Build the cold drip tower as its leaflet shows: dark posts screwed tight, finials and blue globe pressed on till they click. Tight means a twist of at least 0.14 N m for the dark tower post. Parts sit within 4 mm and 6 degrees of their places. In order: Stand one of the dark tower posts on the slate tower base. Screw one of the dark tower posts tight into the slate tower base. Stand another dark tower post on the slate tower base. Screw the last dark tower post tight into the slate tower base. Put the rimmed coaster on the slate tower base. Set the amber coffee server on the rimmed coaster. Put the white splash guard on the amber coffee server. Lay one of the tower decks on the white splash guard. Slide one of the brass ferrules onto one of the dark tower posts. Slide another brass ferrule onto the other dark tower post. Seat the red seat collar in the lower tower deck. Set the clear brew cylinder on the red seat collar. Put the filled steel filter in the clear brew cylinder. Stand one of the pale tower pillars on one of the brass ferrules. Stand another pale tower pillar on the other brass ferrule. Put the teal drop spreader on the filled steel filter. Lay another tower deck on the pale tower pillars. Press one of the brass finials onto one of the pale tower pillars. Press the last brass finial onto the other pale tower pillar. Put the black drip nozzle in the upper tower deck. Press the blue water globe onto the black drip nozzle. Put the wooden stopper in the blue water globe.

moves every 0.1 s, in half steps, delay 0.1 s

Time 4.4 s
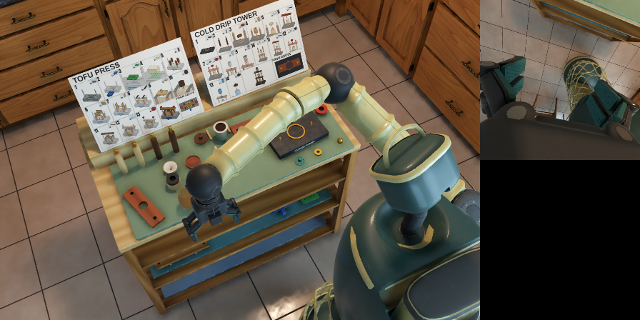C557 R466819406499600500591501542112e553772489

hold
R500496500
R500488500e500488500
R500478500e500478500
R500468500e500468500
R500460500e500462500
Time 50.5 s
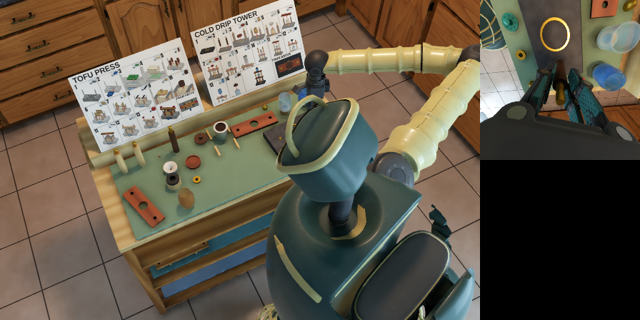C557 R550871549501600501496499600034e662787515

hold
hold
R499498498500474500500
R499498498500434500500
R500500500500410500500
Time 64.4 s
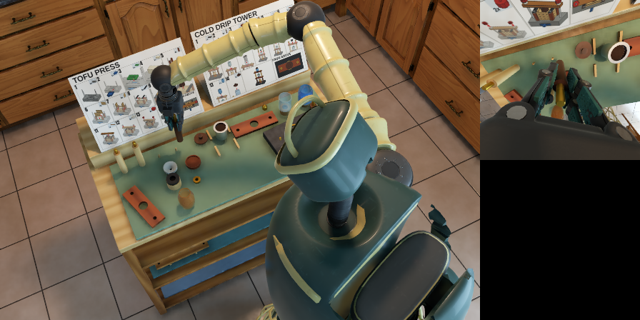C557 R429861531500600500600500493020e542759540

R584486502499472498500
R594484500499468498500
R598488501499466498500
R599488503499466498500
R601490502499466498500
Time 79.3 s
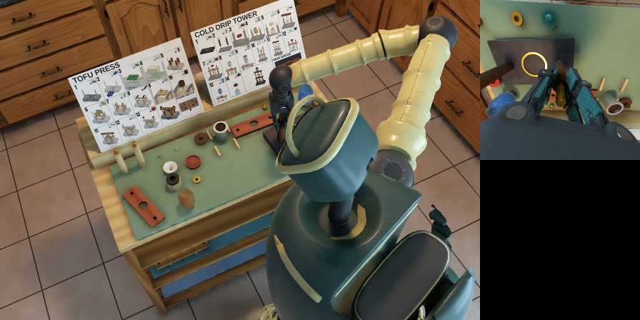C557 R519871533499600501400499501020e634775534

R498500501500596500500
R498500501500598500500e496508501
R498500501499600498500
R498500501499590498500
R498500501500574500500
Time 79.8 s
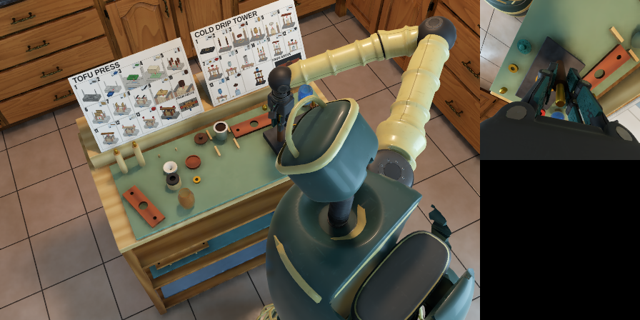C557 R519871533500600502441499581020e633776534

R498500501500546500500
R500500500500518500500
hold
hold
R497500499500500500513
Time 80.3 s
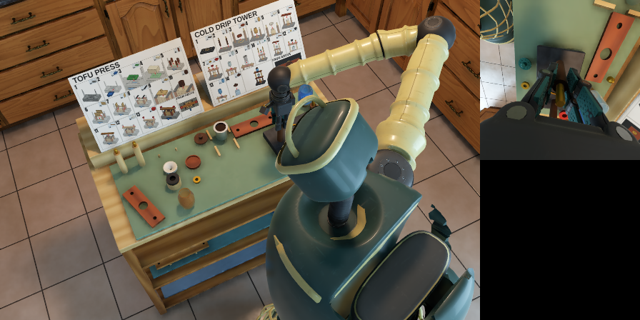C557 R519871533500600502466499594020e633776534

hold
R500500500
hold
R499498498500490500500
R499498498500466500500
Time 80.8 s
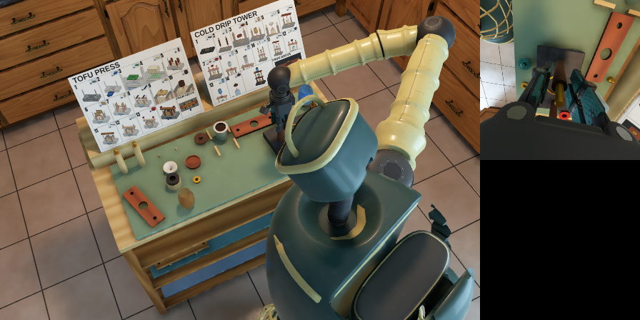C557 R519871533500600502465499594033e633776534

R499498498500442500500
R499500498500420500500
R497500499500404500500
R498498501500402500500e504506499
R500498500501402502500
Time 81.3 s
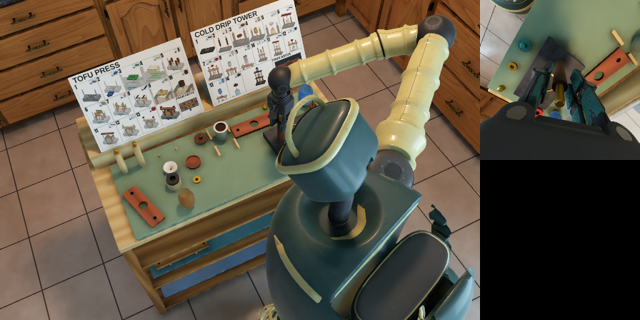C557 R519871533499600502413499550033e633775534

R501500497501404502500
R499500498500404500500
R497500499500404500500
R498498501500404500500
R502498499500404500500
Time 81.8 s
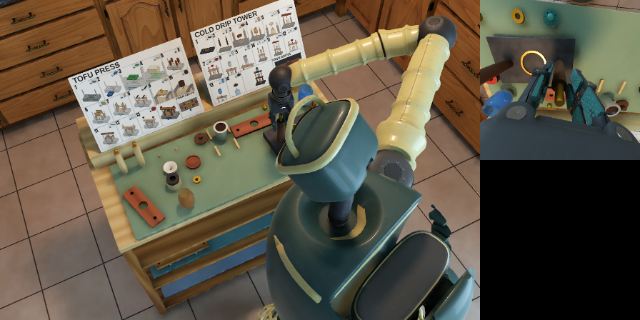C557 R519871533498600500408499460033e634775534

R499498498498404501500
R499500498498404501500e498502501
R499500498501406502500
R499500498501404502500
R499498498500402500500
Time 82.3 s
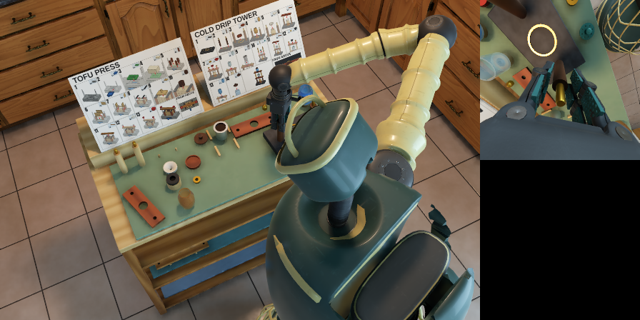C557 R519871533498600499477498403033e633774534

R499498498500400500500
R499500498500400500500e494504502
R500500500500400500500
R500500500498398501500
R497498499498400501500
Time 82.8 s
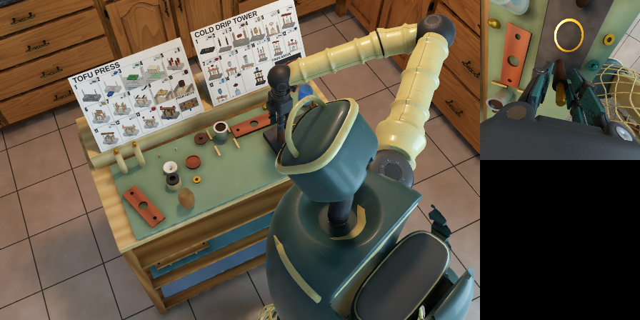C557 R519871533500600498567498425033e632774534

R499498498500400500500
R502500499501400502500
R500500500501400502500
R499498498500398500500e494502502
R499498498500398500500
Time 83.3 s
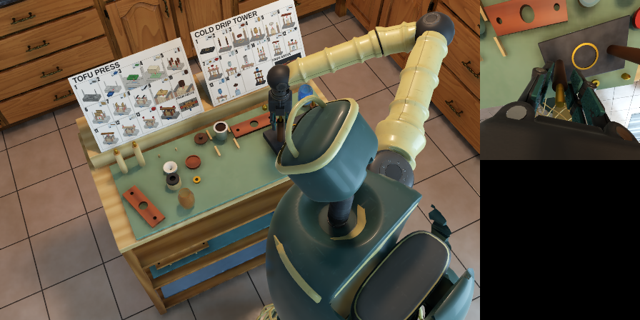C557 R519871533501600499599499513033e631772535

R499500498500398500500
R500498500500398500500
R498498501500400500500
R499500498500408500500
R499500498500424500500e502506499
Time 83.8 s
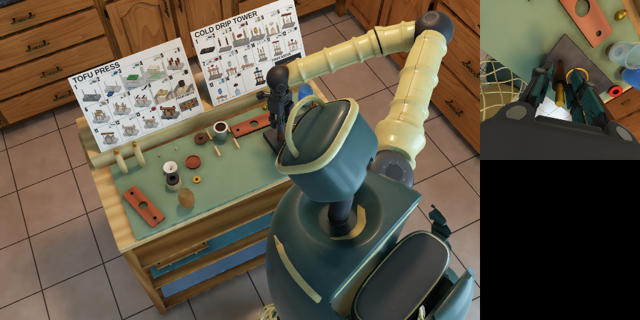C557 R519871533502600501545498589033e630771535

R499498498501446502500
R500500500500474500500
R500500500500494500500
hold
R499500498500500500476
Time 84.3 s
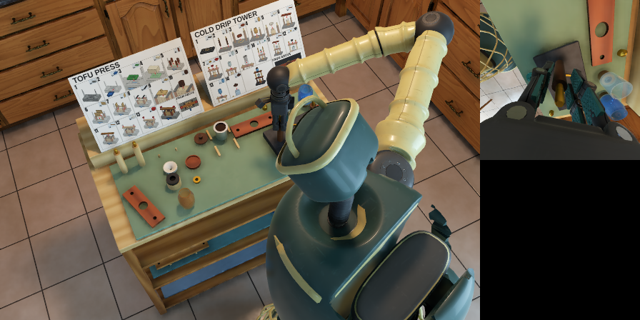C557 R519871533501600501513498599033e631772535

hold
hold
hold
hold
hold
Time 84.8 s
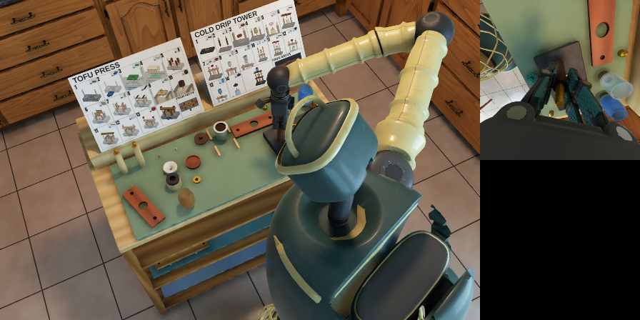C557 R519871533501600501513499599020e631772535

R499498498500514500500
R499498498500540500500
R499498498500564500500
R499498498499584498500
R499498498499596498500
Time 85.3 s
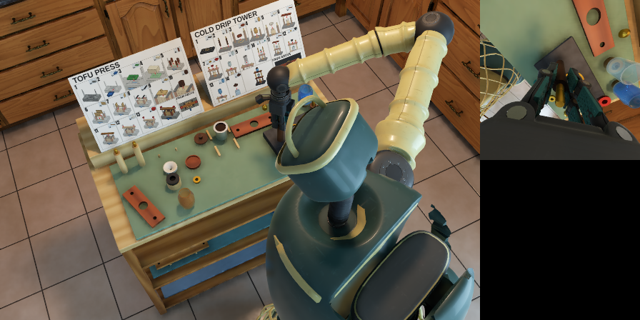C557 R519871533502600500556499583020e631772535

R499498498501600497500
R499498498501600497500e503506501
R499498498499602498500
R499498498499600498500
R499498498499600498500
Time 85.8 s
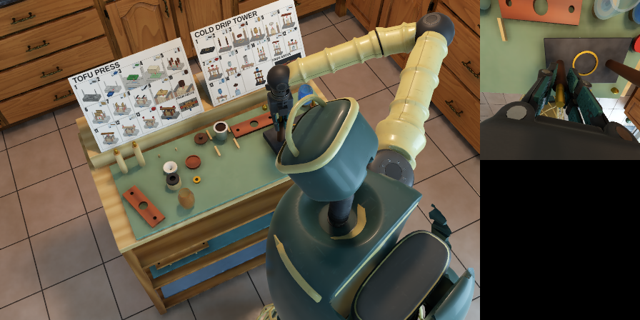C557 R519871533501600499600499501020e632773534

R499498498499600498500
R499498498499600496500
R499498498499600496500e498508501
R497498499499602498500
R499498498497600499500
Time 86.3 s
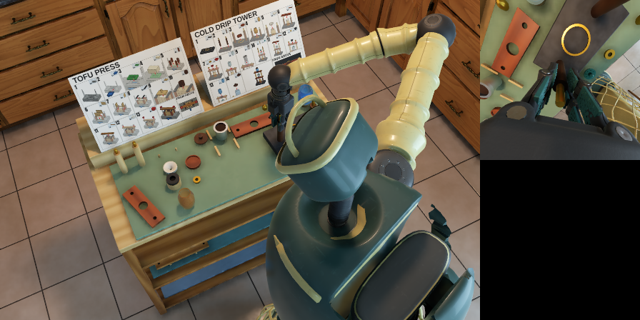C557 R519871533500600499565499424020e633774534

R497498499497600499500
R497498499497600499500
R497498499497598499500
R497498499497598499500
R497498499498598501500e506506498
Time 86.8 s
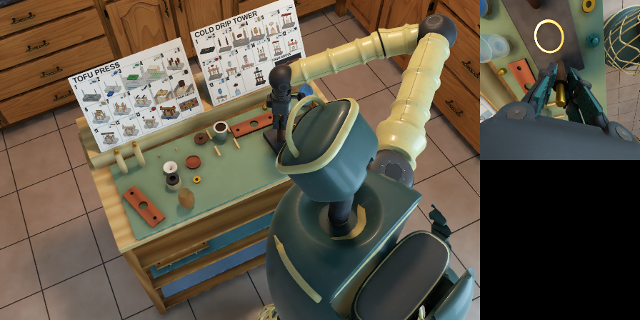C557 R519871533499600499465499406020e633774534

R497498499500596500500
R497498499500594500500
R497498499500596500500
R497498499500596500500e500504500
R497498499500596500500
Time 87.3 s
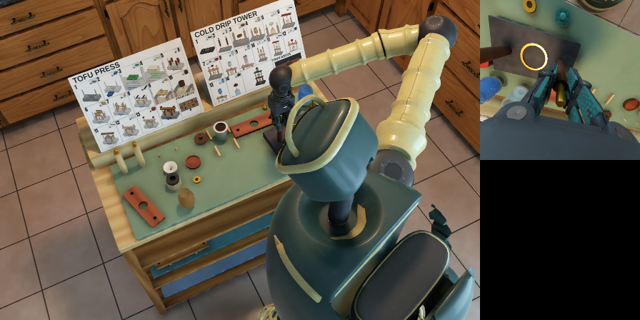C557 R519871533498600501404499471020e634775534

R497498499500596500500
R497498499500596500500
R497498499500596500500e498508501
R497498499500598500500
R498498501499600498500
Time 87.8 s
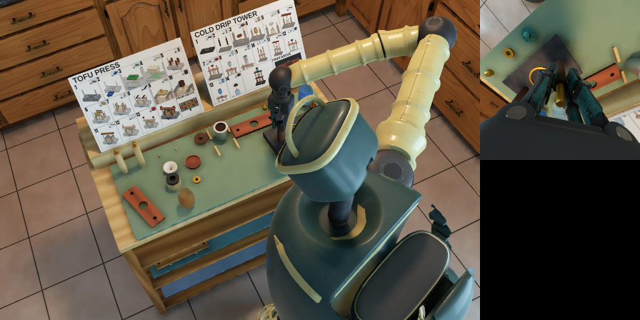C557 R519872533499600502414498552020e634776534

R498498501499590498500
R497498499500574500500
R498498501500550500500
R498498501500520500500
hold
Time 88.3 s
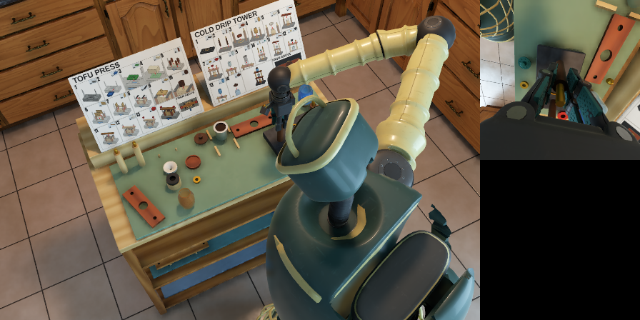C557 R519872533500600502466499594020e633776534

hold
R497498499500500500513
hold
hold
R500500500
R502500499500490500500
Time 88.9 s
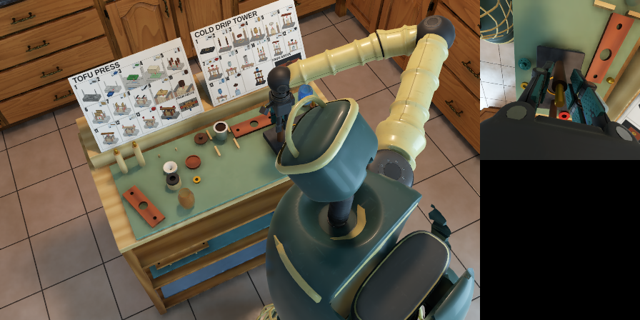C557 R519871533500600502466499594033e633776534

R502500499500454500500
R499500498500418500500
R497498499500406500500e502504499
R499498498500404500500
R500500500500404500500
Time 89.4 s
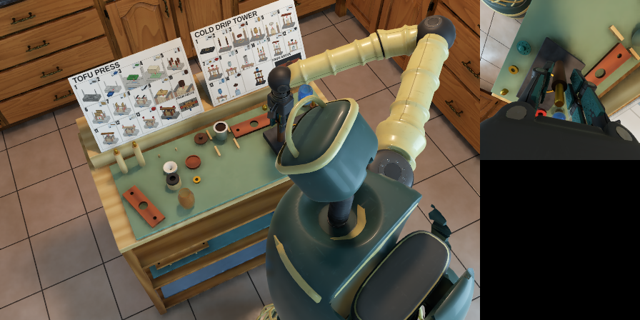C557 R519871533500600501418499557033e633776534

R500500500501404502500
R499500498501402502500
R499498498500402500500
R499498498500404500500
R497498499500404500500e500506500
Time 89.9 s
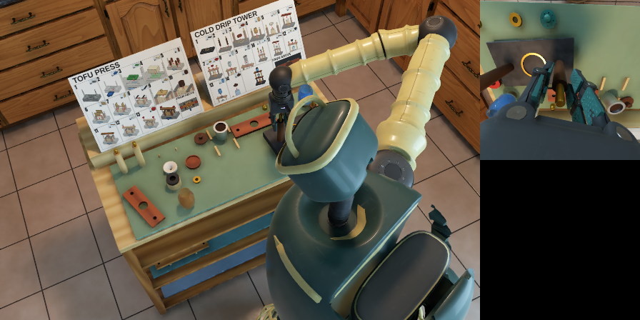C557 R519871533498600501406499467033e634775534

R499500498500404500500
R500500500498404501500
R500498500498404501500
R499498498501404502500
R499500498501402502500
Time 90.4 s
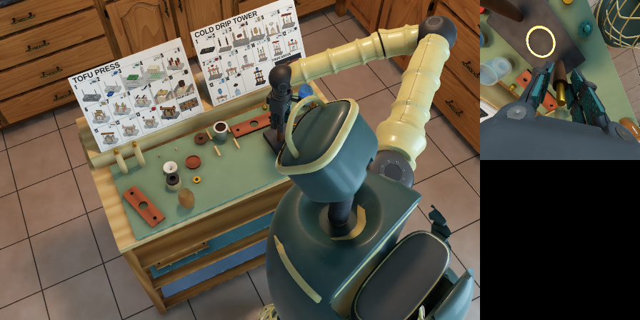C557 R519871533499600498461498408033e634775534

R499500498500402500500
R499500498500402500500
R499498498500402500500
R499498498500400500500e499502503
R499498498498398501500
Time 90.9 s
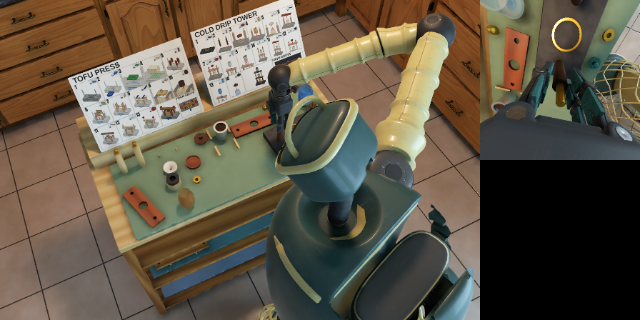C557 R519871533500600498560499420033e632774534

R500500500498396501500
R498500501500398500500
R500500500500400500500
R499500498501398502500
R499498498501396502500e502504499
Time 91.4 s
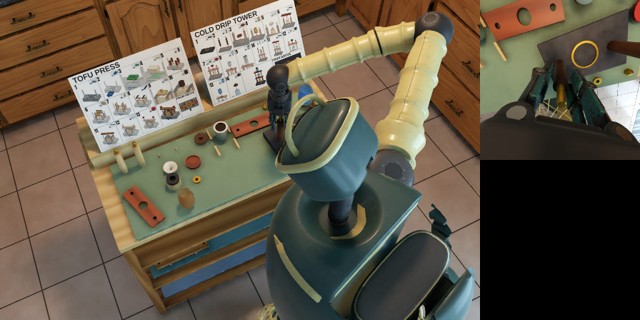C557 R519872533502600499600498507033e631772535

R500498500500400500500
R500500500500398500500
R499498498500398500500
R499498498500416500500
R499500498500456500500
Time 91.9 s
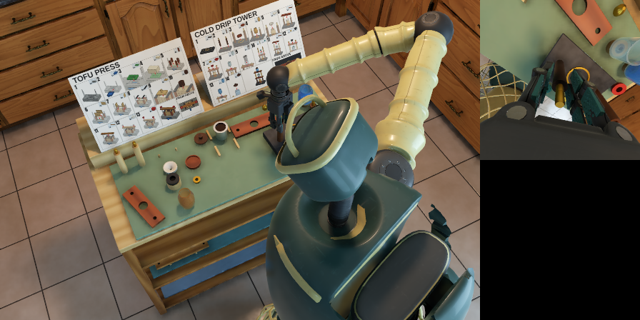C557 R519871533502600501551498586033e631772535

hold
hold
R499498498500500500476
hold
hold
